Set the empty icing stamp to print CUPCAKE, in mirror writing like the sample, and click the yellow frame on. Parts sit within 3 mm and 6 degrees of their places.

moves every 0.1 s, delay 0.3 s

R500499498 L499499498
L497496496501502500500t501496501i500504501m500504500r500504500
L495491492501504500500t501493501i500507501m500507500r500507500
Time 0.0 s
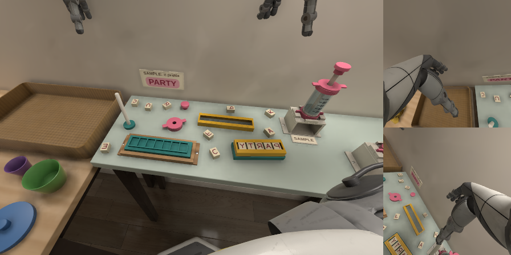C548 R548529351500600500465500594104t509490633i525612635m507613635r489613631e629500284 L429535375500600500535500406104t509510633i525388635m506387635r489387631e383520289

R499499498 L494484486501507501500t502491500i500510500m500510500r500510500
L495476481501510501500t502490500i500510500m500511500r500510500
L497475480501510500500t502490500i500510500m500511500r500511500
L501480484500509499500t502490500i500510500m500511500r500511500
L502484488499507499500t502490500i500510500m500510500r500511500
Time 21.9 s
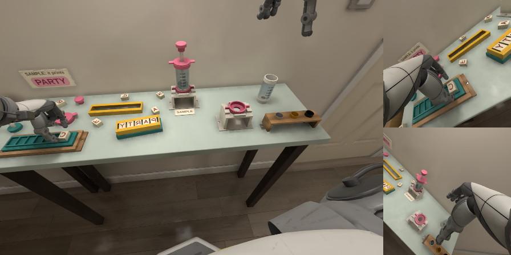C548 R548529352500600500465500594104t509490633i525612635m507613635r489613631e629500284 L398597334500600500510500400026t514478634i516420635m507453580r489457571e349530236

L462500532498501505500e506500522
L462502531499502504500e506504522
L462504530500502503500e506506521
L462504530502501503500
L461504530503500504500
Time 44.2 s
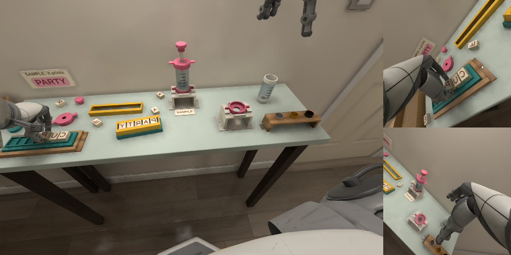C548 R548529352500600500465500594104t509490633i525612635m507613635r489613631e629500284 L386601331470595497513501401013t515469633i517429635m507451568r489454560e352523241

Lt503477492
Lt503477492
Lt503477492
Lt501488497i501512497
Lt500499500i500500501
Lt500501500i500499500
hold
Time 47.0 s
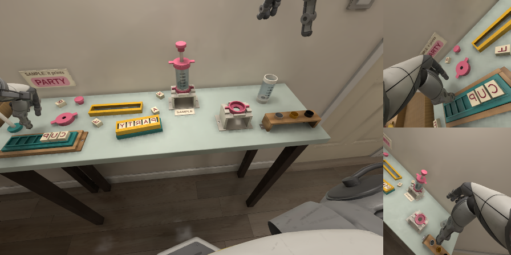C548 R548529352500600500465500594104t509490633i525612635m507613635r489613631e629500284 L374593344476596490524496403026t514479634i517420636m507453580r489456571e355519246

L456504533503503491500
L455506532506505492500
L459506527508506494500
L468506519507504497500
L475507513506503499500
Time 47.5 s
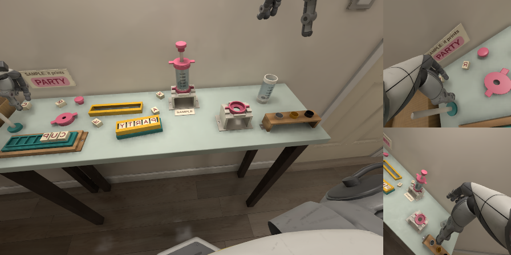C548 R548529351500600500465500594104t509490633i525612635m507613635r489613631e629501284 L353593364493599488526490404026t514479634i517420636m507453580r489456571e358522258

L479509512505502499500
L484509509504501499500e505514514
L493505504
L498500500
hold
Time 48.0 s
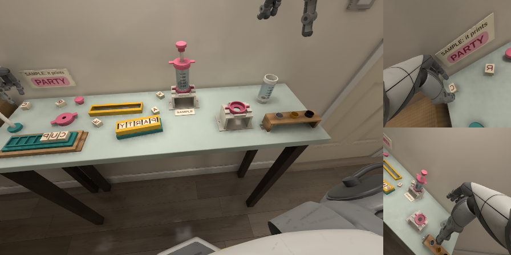C548 R548529351500600500465500594104t509490633i525612635m507613635r489613631e630501284 L337597375500600498519498402026t514479634i517420636m507453580r489456571e360532266

hold
L501508499500501501500
L501517498
L501520498
L500517498
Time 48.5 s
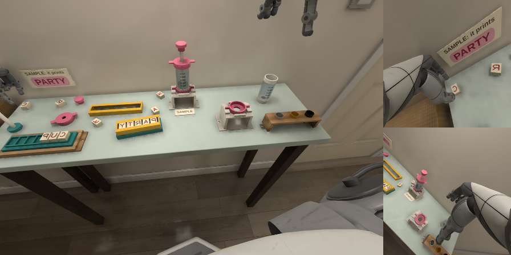C548 R548528351500600500465500594104t509490633i525612635m507613635r489613631e630501284 L335598377500600500519500402026t514479634i517420636m507453580r489456571e360533267

L501512499
L501507498
hold
L500500499
L500499499
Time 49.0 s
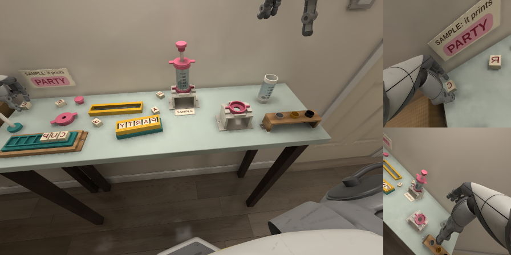C548 R548528351500600500465500594104t509490633i525612635m507613635r489613631e630500284 L335607376500600500518500402026t514479634i517420636m507453580r489456571e360538267

Lt501495500i500505500
Lt501493500i499507500
hold
Lt501495500i500507500
Lt501495500
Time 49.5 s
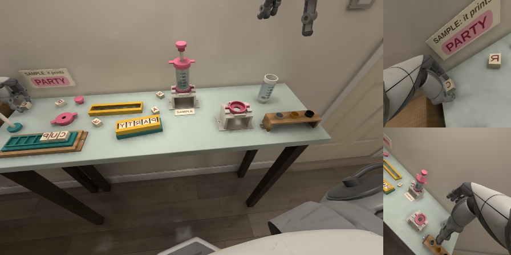C548 R548529351500600500465500594104t509490633i525612635m507613635r489613631e630500284 L335608376500600500518500402022t514476634i517423636m507453580r489456571e360538267

Lt500493498i501509497r500500499
Lt501484495i502518494m500500497r500500497
Lt502480494i503521493
L501496499t502476492i504522492m500500496r500500497
L501490499t502475492i504523492m500500497r500500497
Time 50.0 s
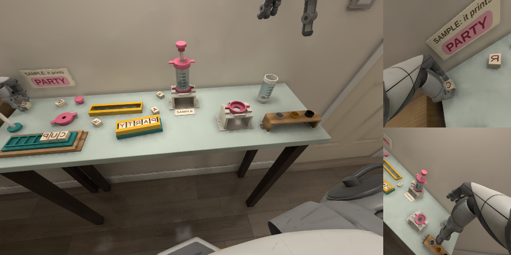C548 R548529351500600500465500594104t509490633i525612635m507613635r489613631e630500284 L335608376500600500518500402014t515471635i516429636m507453580r489456571e360538267

L500484499t502475492i504524492m500500497r500500497
L500481498t502475492i504524491m500500497r500500497e502491502
L500484498t502475492m500500497r500499497
L501490499t502475492m500500497r500499497
Lt502475491m500500497r500499497
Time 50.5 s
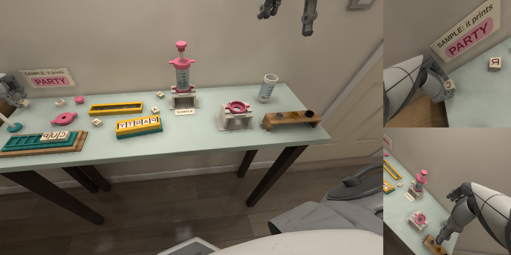C548 R548529351500600500465500594104t509490633i525612635m507613635r489613631e630500284 L335603376500600500518500402013t515470634i517430635m507453574r489456566e360537267

Lt503475491m500500497
Lt503475492m500499497r500499498
L506497496500502500500t503475492
L514493490500505500500t503475492r500499499
L526489483500509499500t503475492
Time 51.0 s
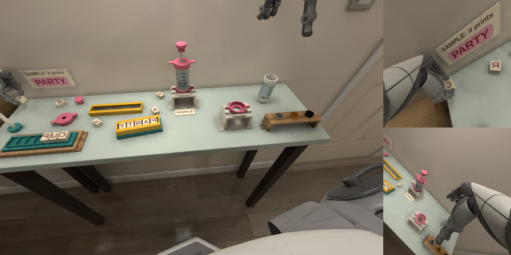C548 R548529351500600500465500594104t509490633i525612635m507613635r489613631e630501284 L335600376500600500518500402012t515470634i518430635m507453569r489455561e360534267

L539486478500513498500t503475492
L545486473501513499500t503475492e491483473
L546490467502510500500t503475492e490484467
L542495460502507500500t503475492e489489462
L537498455502504500500t504475492e489493459
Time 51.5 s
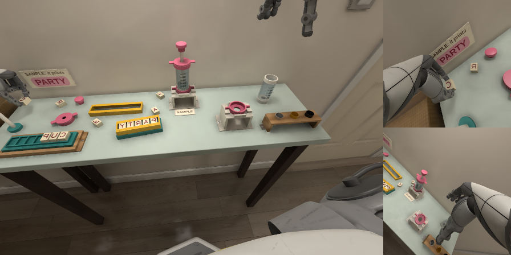C548 R548529351500600500465500594104t509490633i525612635m507613635r489613631e630501284 L345597371501600500505500400013t515470634i518430635m507452568r489454560e357530259

L534498452502500499500t504475492e491494459
L533499451500496499500t504475492
L529499457499493499500
L523499467498492499500
L518502474497493499500
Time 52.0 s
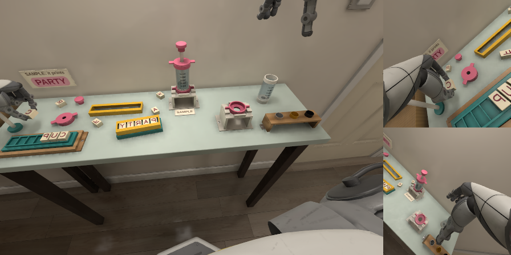C548 R548529351500600500465500594104t509490633i525612635m507613635r489613631e630500284 L368594348499600505496505400013t515470634i518430635m507452568r489454560e351524237

L514506477496493499500
L510506482497495499500
L505503491499497499500
hold
hold
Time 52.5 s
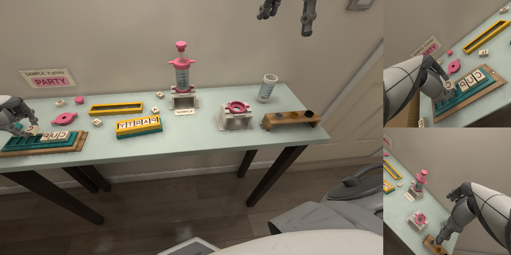C548 R548529352500600500465500594104t509490633i525612635m507613635r489613631e629500284 L378595332499600501509501400013t515470634i518430635m507452568r489454560e349524226

hold
L500501499
L500503499500499500500
L500507499500498500500
L500510499500498500500
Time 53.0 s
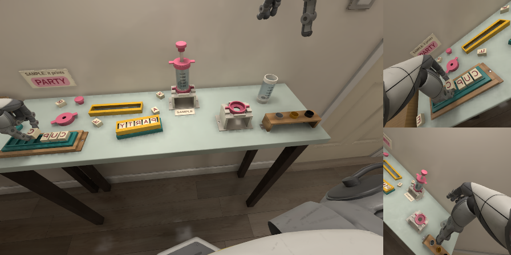C548 R548529352500600500465500594104t509490633i525612635m507613635r489613631e629500284 L379596331500600500511500401013t515470634i518430635m507452568r489454560e349524225

L500510499
L500508499
L500506499
L500505499
L500503499
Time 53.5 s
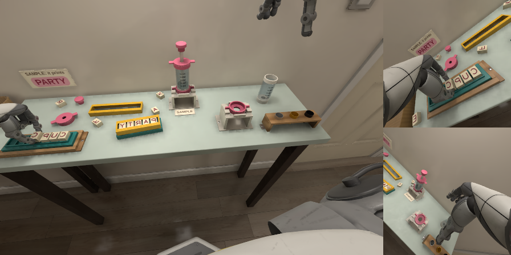C548 R548529352500600500465500594104t509490633i525612635m507613635r489613631e629500284 L379600331500600500513500401013t515470634i518430635m507452568r489454560e349526226

hold
hold
Lt503487497i501512497
Lt500499500i500500501
Lt500501500i500499500
L500502499
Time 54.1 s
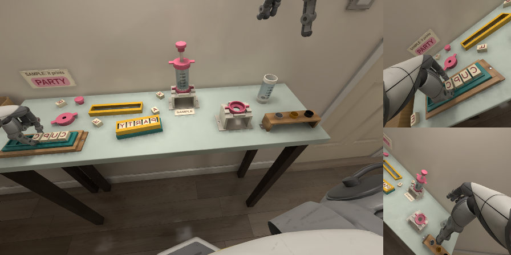C548 R548529352500600500465500594104t509490633i525612635m507613635r489613631e629500285 L379602331500600501513501401013t515470634i518431635m507452568r489454560e348527226

Li500499500
Lt500500499i500498500
Lt499504499i500494500m500500501r500500501
Li499492500m500501506r500502505
Lt499504500i499491500r500501506
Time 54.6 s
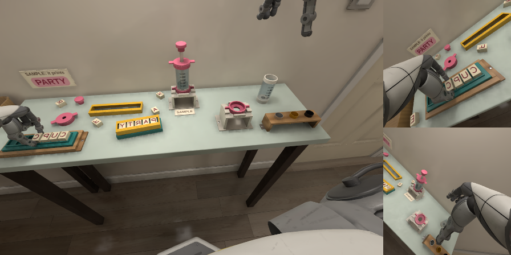C548 R548529352500600500465500594104t509490633i525612635m507613635r489613631e629500285 L379602331500600501513501401016t515473634i517430635m507452568r489454560e348527226

Lt500501500i499496500m499500507r500501506
Lt500499501i499500500m499500506r500501506
Lm500500505
Li500502500r500501503
Lm500500502
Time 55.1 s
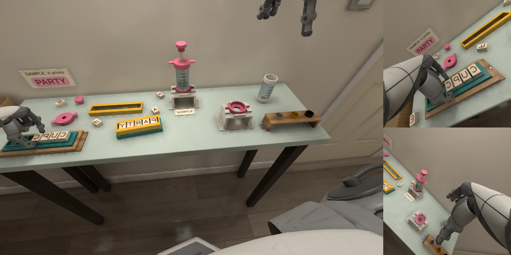C548 R548529352500600500465500594104t509490633i525612635m507613635r489613631e629500284 L379603331500600500513500401025t514477633i516420635m507453574r489455566e348528226

Lr500500501
L501493499t500499500i500502500
L502482500t501493499i501506499m500500499
L511475507500503501500t500499500i500501500m500500501e504487509
L528476518499507502500t500496499i500503500m500500501e506487526
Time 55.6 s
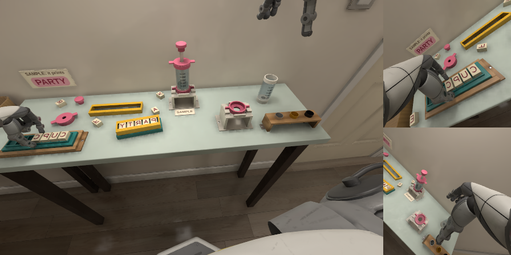C548 R548529352500600500465500594104t509490633i525612635m507613635r489613631e629500284 L379602331500600500513500401022t514476634i516422635m507453580r489457571e348528226

L541481527499510504500t499503500i499499500m500500501e509491542
L547489531498510504500t500502500e511495550
L548494532498510504500i500499500e515496554
L548497532498511504500e519497555
L547498532498512504500e522498553
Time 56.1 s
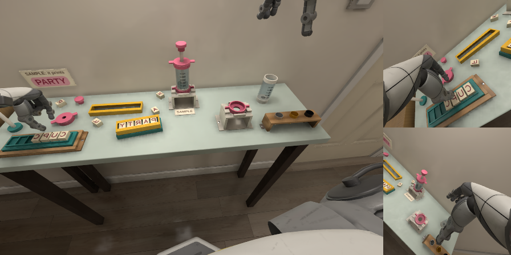C548 R548528352500600500465500594104t509490633i525612635m507613635r489613631e629500284 L391592340496600499503499400018t515473634i516425635m507453580r489456571e351522235

L545499534499513504500e525499551
L545501535499515503500e528499549
L545503534499516502500
L544505533499516501500
L544506532500515500500
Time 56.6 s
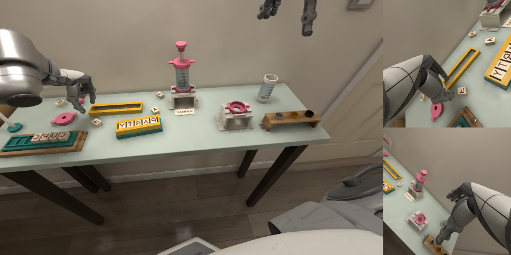C548 R548529351500600500465500594104t509490633i525612635m507613635r489613631e629500284 L416591358488599496481494402020t514474634i517424635m507453580r489456571e361520263

L545506531501515500500
L546505530502515499500e534508535
L547503529503515499500
L546500528505514498500
L541500524506512498500
